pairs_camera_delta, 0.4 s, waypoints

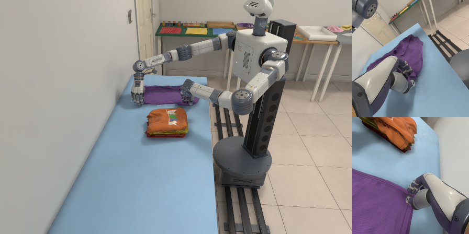R -215 -97 1609, 7 81 58, -12 58 -80, 8, tips 16 40 121, 21 61 124, 4 64 124, -12 62 121, -28 64 109. L 93 -85 1591, 9 75 65, 7 65 -76, 9, tips 16 -39 121, 21 -62 124, 4 -64 123, -13 -63 121, -28 -65 109. Base. Camera 816, 1 -84 -55

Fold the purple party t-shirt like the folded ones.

R: position x=+0 y=-1 z=+4 rotation rx=+1.4 ry=+0.1 rz=-0.1 grip=-8 thumb thumb_x=+0 thumb_y=+4 thumb_z=-1 index index_x=+0 index_y=-4 index_z=-1 middle middle_x=+0 middle_y=-3 middle_z=+0 ring ring_x=+0 ring_y=-4 ring_z=+0 little little_x=+0 little_y=-4 little_z=+0 | L: position x=-1 y=-1 z=+4 rotation rx=+2.1 ry=+0.0 rz=+0.1 grip=-7 thumb thumb_x=+0 thumb_y=-4 thumb_z=+0 index index_x=+0 index_y=+4 index_z=+0 middle middle_x=+0 middle_y=+2 middle_z=+1 ring ring_x=+0 ring_y=+3 ring_z=+0 little little_x=+1 little_y=+3 little_z=+0 | base forward=+0 left=+0 turn_left=+0.0
